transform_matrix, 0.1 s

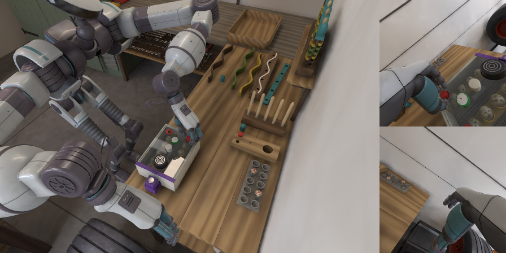R 750 -484 284, -1 0 -100, 100 0 -1, 119, tips 21 -14 152, 30 130 154, 6 130 155. L 663 -89 112, 5 -1 -100, -96 26 -5, 30, tips 21 -32 153, 33 -84 155, 8 -83 155. Base. Camera 930 -586 880, -29 56 -78, 90 44 -2
right matrix: -0.002 1.000 -0.008 0.750 1.000 0.002 -0.004 -0.484 -0.004 -0.008 -1.000 0.284; gripper: 0.119; thumb: 0.021 -0.014 0.152; index: 0.030 0.130 0.154; middle: 0.006 0.130 0.155
left matrix: -0.264 -0.963 0.048 0.663 -0.964 0.264 -0.005 -0.089 -0.008 -0.048 -0.999 0.112; gripper: 0.030; thumb: 0.021 -0.032 0.153; index: 0.033 -0.084 0.155; middle: 0.008 -0.083 0.155
base: 0.000 0.000 0.000

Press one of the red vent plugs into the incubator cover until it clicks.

left matrix: -0.262 -0.964 0.048 0.663 -0.965 0.262 -0.003 -0.089 -0.010 -0.047 -0.999 0.112; gripper: 0.029; thumb: 0.022 -0.034 0.153; index: 0.033 -0.083 0.155; middle: 0.009 -0.083 0.155
